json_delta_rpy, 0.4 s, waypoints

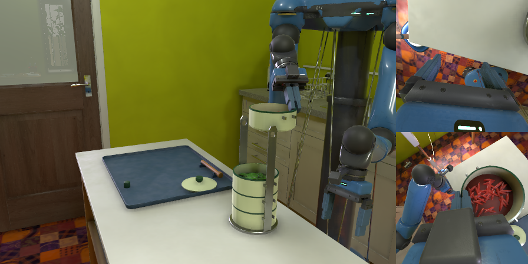R 546 74 343, 49 49 -72, 71 -71 -1, 6. L 570 245 61, 16 -1 -99, -32 -95 -4, 94. Base. Camera 1426 502 533, -72 -65 -27, -67 74 0

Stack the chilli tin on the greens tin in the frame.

{"right": {"position": {"x": 39.2, "y": -14.9, "z": -4.0}, "rotation": {"roll": -0.5, "pitch": 0.0, "yaw": -0.5}, "grip": 0.00}, "left": {"position": {"x": -0.3, "y": -0.1, "z": 0.3}}, "base": {"forward": 0.0, "left": -0.2, "turn_left": 0.0}}
